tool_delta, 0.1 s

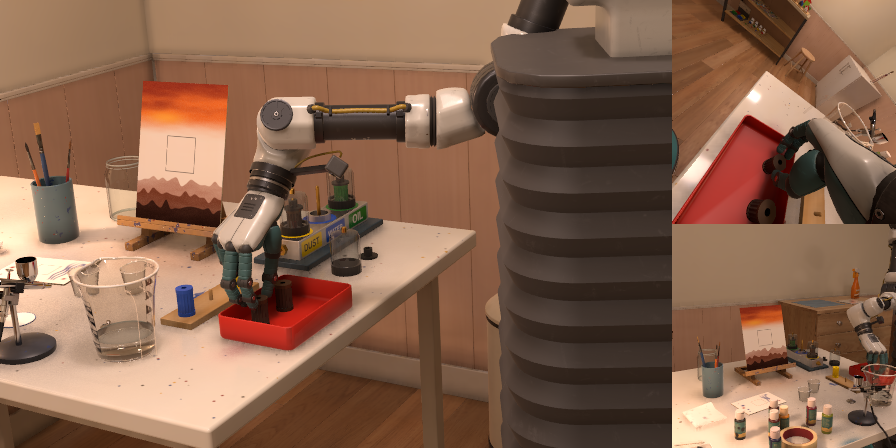R -143 559 1436, 0 100 0, -58 0 -82, 24, tips 15 28 124, 23 68 125, 5 66 125, -10 43 56, -22 42 51. Base. Camera 1338, -2 31 95, 100 6 0

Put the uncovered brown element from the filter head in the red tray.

R495502477500500506508t500495500i500503501m501503500r500498505l500498505 B500500500
